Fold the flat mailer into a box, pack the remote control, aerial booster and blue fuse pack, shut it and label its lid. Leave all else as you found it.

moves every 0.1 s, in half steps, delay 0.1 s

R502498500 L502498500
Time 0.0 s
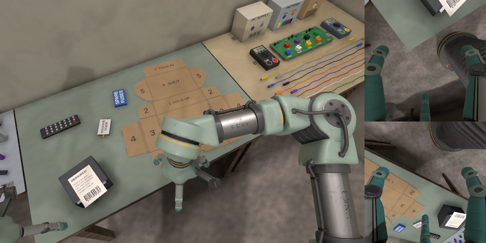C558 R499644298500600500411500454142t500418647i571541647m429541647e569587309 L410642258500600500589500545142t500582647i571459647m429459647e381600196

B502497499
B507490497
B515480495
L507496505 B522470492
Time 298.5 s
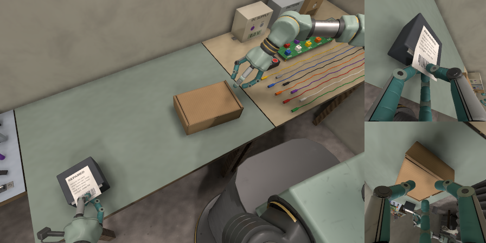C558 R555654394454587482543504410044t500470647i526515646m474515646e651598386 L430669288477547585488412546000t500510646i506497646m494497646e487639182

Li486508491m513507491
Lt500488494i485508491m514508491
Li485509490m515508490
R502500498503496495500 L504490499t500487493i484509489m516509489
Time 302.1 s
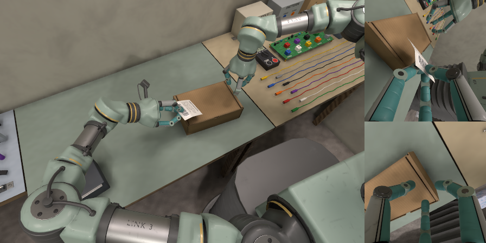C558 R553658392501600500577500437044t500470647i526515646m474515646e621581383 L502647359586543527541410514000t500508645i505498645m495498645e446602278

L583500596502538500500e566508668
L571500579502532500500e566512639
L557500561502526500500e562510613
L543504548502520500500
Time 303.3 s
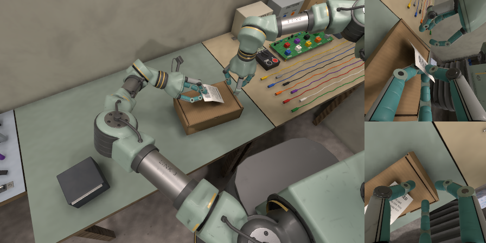C558 R553658392501600500577500437044t500470647i526515646m474515646e621581383 L520654380590543501543410501000t500508645i505498645m495498645e462607311

hold
hold
R492502493 L503502495489498494500
R481504490 L503508493477496491500
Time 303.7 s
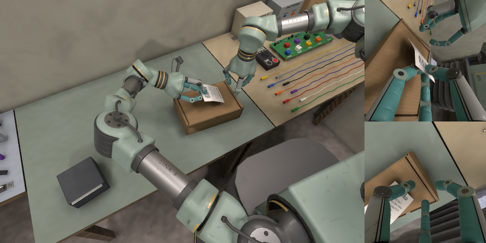C558 R553658392501600500577500437044t500470647i526515646m474515646e621581383 L520654380590543501543410501000t500508645i505498645m495498645e462608311

R468508487 L498520490477496491500
R462510484500498500500 L492530490
R459510482 L488536490493498497500
R459510480 L486538491
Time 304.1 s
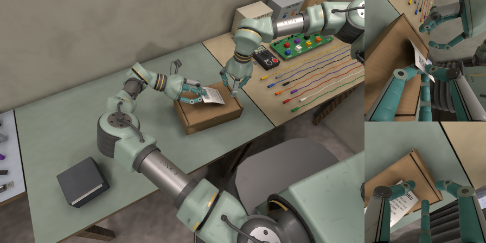C558 R548659390501600500578499437044t500470647i526515646m474515646e616583382 L519657379592539499538408511000t500508645i505498645m495498645e463612312

R461512482500498502500 L488536492
R464518485 L490532492
R473524488 L494522493
R484530491500498500500
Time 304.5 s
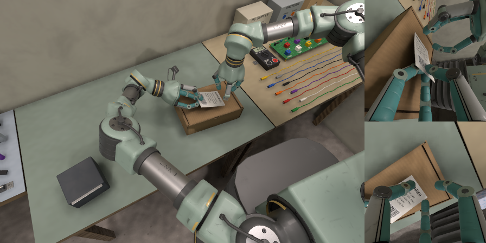C558 R542662388500600500578500438044t500470647i526515646m474515646e610585381 L516663378592538499538408512000t500508645i505498645m495498645e463615312

R493530495
R500530498
R502520498
Lt500480487i475514479m525514479
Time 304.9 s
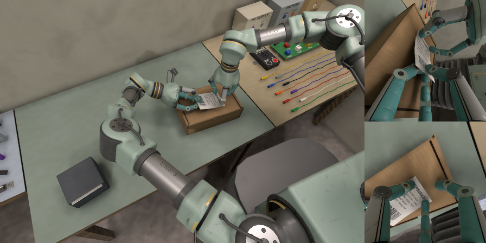C558 R540666388500600500579500438044t500470647i526515646m474515646e608588382 L516664378592538499538408512000t500508645i505498645m495497645e463616312

Rt500499500 L504494499t500493496i490505494m509505494
Lt500501500i501500500m499500500
Lt500502500i502499500m498499500
Lt500503500i502499500m497498500
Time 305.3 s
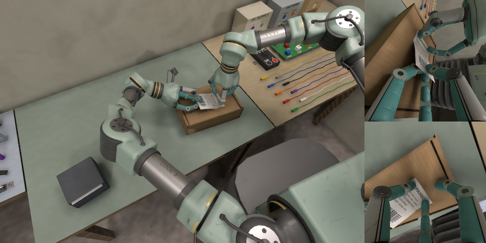C558 R540667388500600501579501438043t500471646i526515646m474515646e608588382 L516664378592538499538408512000t500510646i507497646m494497645e463615312

Rt500498501 Lt500503500i503498500m496498500
Lt500506500i506497500m492495501
Rt500498502i501501501 L502496498t500504500i506496500m490495501
Li506497500m489495502
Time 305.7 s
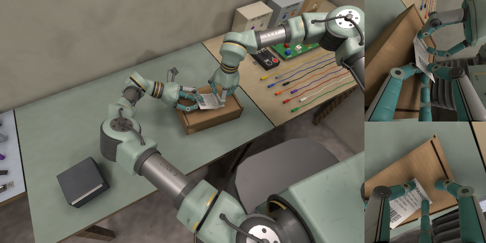C558 R540667388500600501579501438043t500471646i526515646m474515646e608588382 L516664378592538499538408512008t500515646i511494646m492494644e463615312

Lt500501501i505497501m488496503
Rt500497501 Li502499501m489497503
Rt500496501
Li499501500
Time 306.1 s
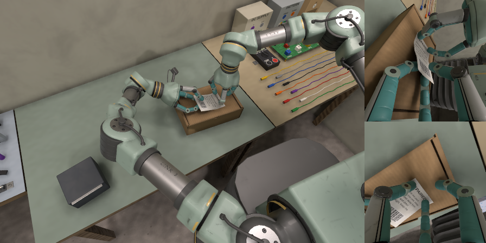C558 R540667387499600501579501438043t500471646i526515647m474515646e608588382 L516664378592538499538408512020t500517647i516491647m484490646e463615312

Rt500496502
Ri500501500 Lm496500502
L494496493502500502500t500502500i501499500m495500501
Rt500495502 L484496491505500503500i501499500m502501500
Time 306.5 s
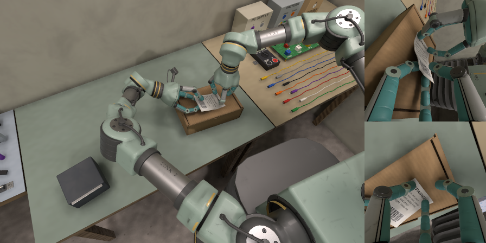C558 R540666387500600501579501438044t500471646i526515647m474515646e608588382 L516664378592538499538408512022t500517647i515492647m480489648e463615312

L468494487509498504500m504501499e488488482
R504508499 L452494480513496505500
Ri500499500 L439494473514492507500t500504500i504498500m499499499
Rt500495502 L427496467514490507500
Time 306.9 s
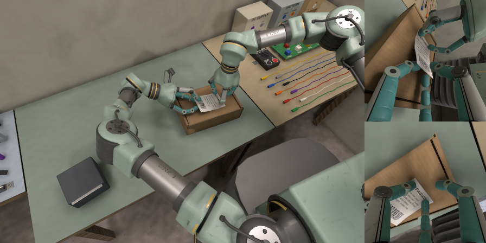C558 R540666387499600501579501438044t500471647i526516647m474515646e608588382 L511663376592540502540409508022t500519647i516491647m483490647e459613308

Rt500494502 L423498466511486506500
L425500465507484503500
L434504470502482502500
L445506473500482502500
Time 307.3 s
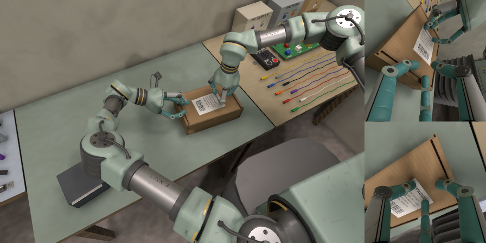C558 R540666387499600501579501438044t500471647i527515647m474515646e608588382 L499663371590542511542409506029t500522647i520489647m480489646e453613298

L456514479500482502500
Rt500493502 L467524483500482500500
L480536486500482500500
L492544492500480500500e490518475
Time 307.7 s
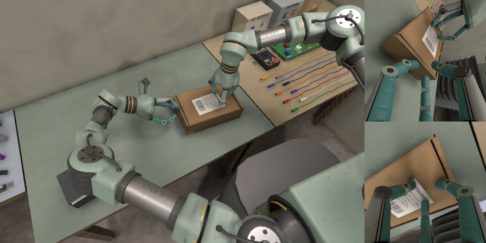C558 R540666387499600501579501438044t500471647i527515647m474515646e608588382 L492666368588543520541409509029t500522647i520489647m480489646e450615291

L499546494500482500500
L503544497500482500500
L503540497500484500500
Rt500493502 L506536499500486500500
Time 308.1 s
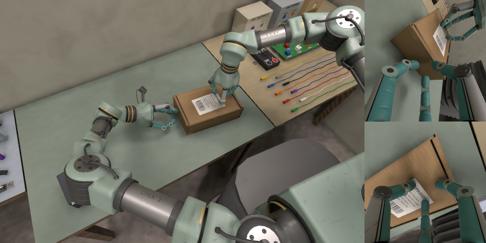C558 R540667387499600501579501438044t500470647i527515647m474515646e608588382 L491673367586542528540409514029t500522647i520489647m480489646e449618287

L511530502500490500500
L517522504
R500508498t500492502 L520514506500496500500
R488508492
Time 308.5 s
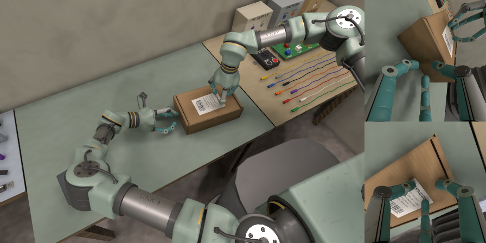C558 R540667387499600501579501438044t500470647i527515647m474515646e608588382 L492678368584542533539409516029t500522647i520489647m480489646e449620286

R475508489
R463508482t500492502
R456508479 Lt500501500
R454508477
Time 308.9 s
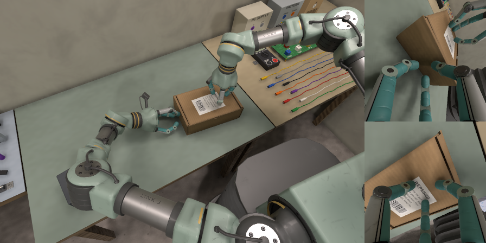C558 R536667386500600501578501438044t500470647i527515647m474515646e604589380 L493679368584542534539409516029t500522647i520489647m480489646e449620286

R454508475
R454508475
R451508474
R449508474t500499500i494497498m501499500
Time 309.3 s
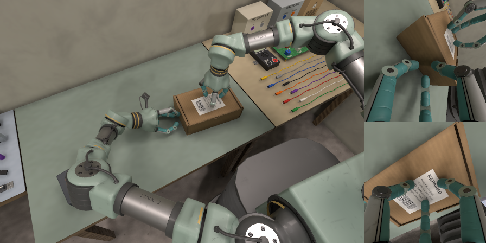C558 R529666384500600501578500438053t500467647i536520648m474515646e596589377 L493679368584542534539409516029t500522646i520489647m480489646e449620286

R447510473t500507498i483491496m507496498
R447508473t500509497 Lt500503501
R449508472i482490496
R455506471t500506499i492496498m504498499 Lt500504502
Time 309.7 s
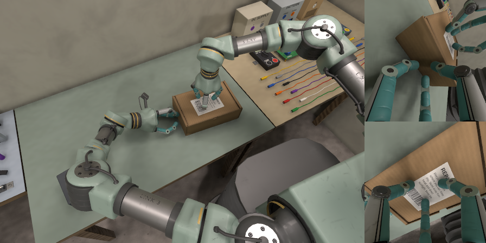C558 R522667381501600501578500438041t500470646i527515646m479512645e590590375 L493679368584542534539409516028t500521646i520489647m480489646e449620286

R455504471t500505499
R455504471t500496502i505503502m493504502
R455504471t500495502 Lt500505502
R459502474t500493503 Lt500506502
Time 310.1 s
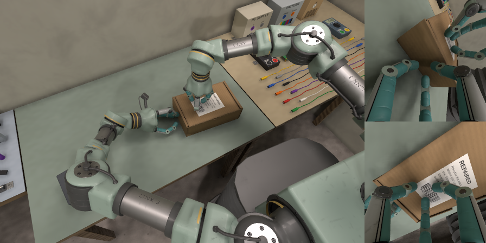C558 R513667377500600501578500438034t500474645i522513645m479512645e582593370 L493679368584542534539409516028t500520646i520489647m480489646e449620286

R469504482t500493503i503502502
Lt500507502
Rt500494502
R499506494
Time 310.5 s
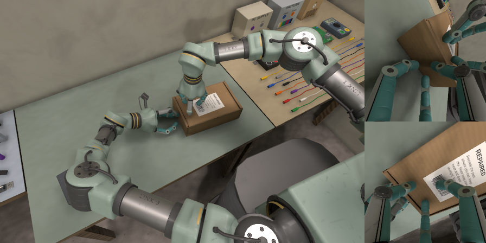C558 R509666375500600501578500438045t500471647i528516647m474515646e578593367 L493679368584542534539409516028t500521646i520489647m480489646e449620286

Rt500495501i498499500 Lt500508503
Rt500495501
Ri497499500 L506496501
R503496497i496499500 L497496497t500508503
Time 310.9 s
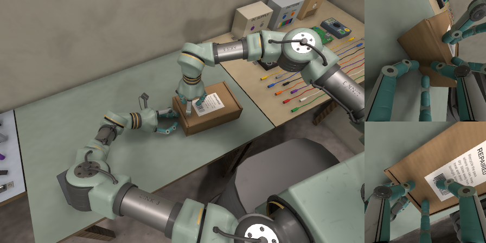C558 R508667375501600501578500438046t500470647i528516647m474515646e577593367 L492679368584542534539409516028t500521646i520489647m480489646e449620286

R503484497 L486496491t500509503
R503472497i496499500 L475494487
R504464499t500494500i503502499m496502500 L467492483t500509501i503498500m497498500
R510462498t500490499i512506500m489506500 L467486479t500509498i511494500m489494500
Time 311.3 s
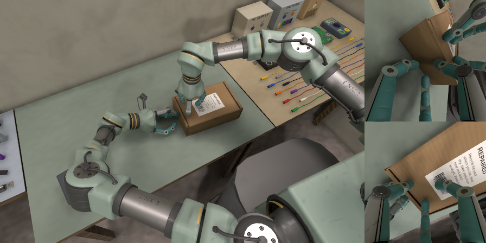C558 R508665375501600500579500438046t500466648i525515647m474515646e578592366 L490679367584542534539409516034t500530649i520489647m480489646e448620285

R514466499t500483499i520511500m482510500 L471478478t500513498i517490500m483490500
R523472501m484509500 L474468477t500519498i522487500m478487500
R530480504 L478458476i517490500m483490500
R540484503 L475442469
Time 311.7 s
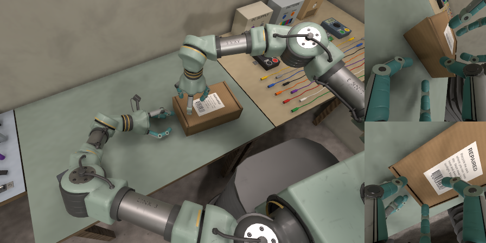C558 R510660375500600500579500438079t500451647i541524647m459523647e579589367 L485677364584542534539409516066t500543647i535480647m465480647e447619282

R551482507 L469430462
R572476511 L463416453e485456452
R593470514 L462412451e490454453
R615464518 L468422456
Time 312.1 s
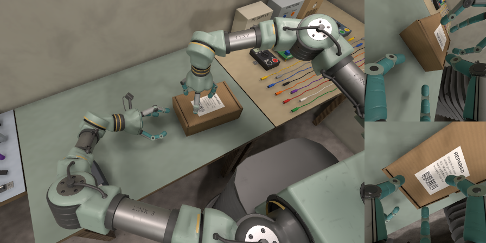C558 R516658376500600500579500438088t500448647i545526647m455526646e586586371 L480668359584542534539409516087t500552646i545474647m455474647e445614275

R627460519 L476438466
R633458520
R633456520 L493480489
R633458520
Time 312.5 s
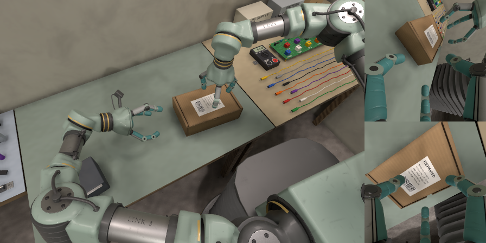C558 R537652380500600500579500438088t500448647i545526647m455526646e609577378 L475657353584542534539409516088t500552646i545474647m455474647e444609268

R633458520
R635458519e626466503 L504496499
R635458519
R629460518
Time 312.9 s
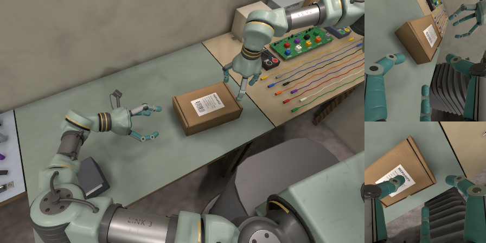C558 R555646383500600500579500438088t500448647i545526647m455526646e624573380 L475657353584542534539409516088t500552646i545474647m455474647e444609268

R616462517
R595470514
R570476511
R542486505
